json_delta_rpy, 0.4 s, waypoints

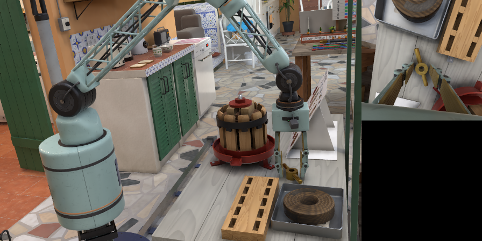R 706 -458 34, 0 0 -100, -84 54 0, 59. Base. Camera 13 -1497 690, 27 91 -33, 94 -32 -13

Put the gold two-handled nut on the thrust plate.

{"arm": {"position": {"x": 0.0, "y": 0.0, "z": -4.0}, "rotation": {"roll": -0.3, "pitch": -0.2, "yaw": 0.0}, "grip": 0.16}, "base": {"forward": 0.2, "left": 0.0, "turn_left": 0.0}}
